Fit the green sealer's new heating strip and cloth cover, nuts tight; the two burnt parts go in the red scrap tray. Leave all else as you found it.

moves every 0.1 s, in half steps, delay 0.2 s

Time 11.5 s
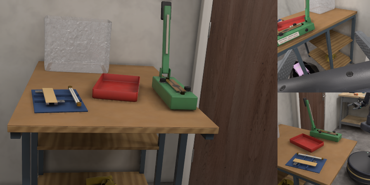C515 R678543605412514546544485588110e712455556

hold
B501502500
B505507500
B511513500
B516520500
R496500499 B521527500
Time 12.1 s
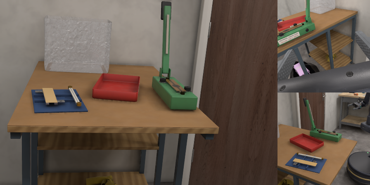C515 R675543603412514546544485589110e709455554

B525533500
B529538500
B532542500
B536546500
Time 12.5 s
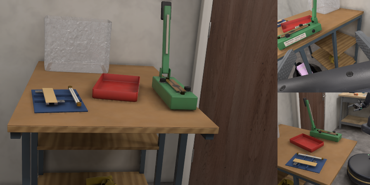C515 R658543592412514546544485589110e694455545

B538549500
B541552500
B542554500
B542554500
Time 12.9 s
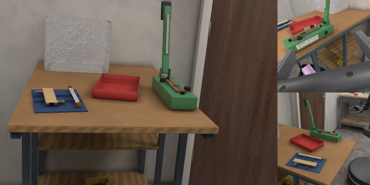C515 R637543578412514546544485589110e671455530

B542555500
B542554500
B541552500
B538549500
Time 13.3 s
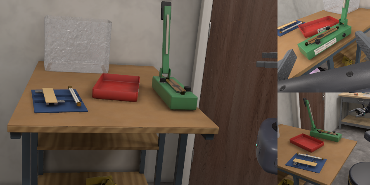C515 R611543562412514546544485588110e646455514

B535545500
B532541500
B529537500
B524531500
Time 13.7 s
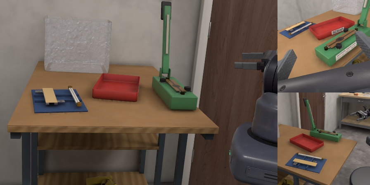C515 R589543548412514546544485588110e624455500

B519525500
B515520500
B510513500
B505506500
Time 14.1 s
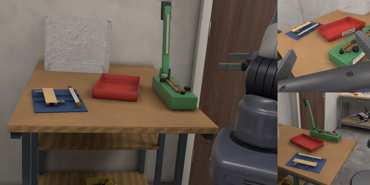C515 R576543539412514546544485588110e611455492

hold
hold
hold
hold
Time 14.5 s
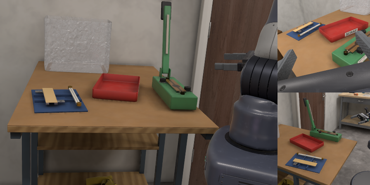C515 R575543539412514546544485588110e610455491

R501506533482502488460
R503512566465504475460
R501512584456508469460
R503512593451512464460
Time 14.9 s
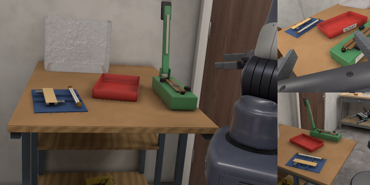C515 R576544546415527544544493590098e604453488

R502512591451516462460
R498512588451520462465
R492510580454522461500
R487510573456524459500
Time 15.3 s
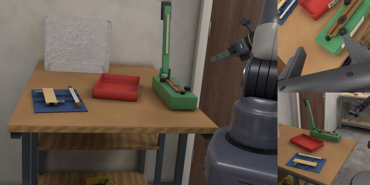C515 R575547565431564535554512584062e596452487

R480508561459526458500
R471506553461528456500
R464506541463530456500
R458506531465530455500
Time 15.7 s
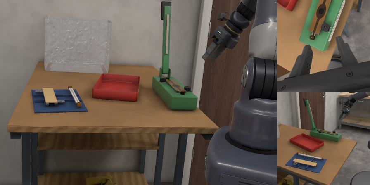C515 R570549580462590519572516567045e590454495

R456504521471530456500
R458502513477528460500
R474500506485518474500
hold
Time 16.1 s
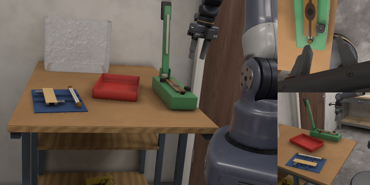C515 R560550585496600502588503548045e580459507

hold
hold
hold
hold
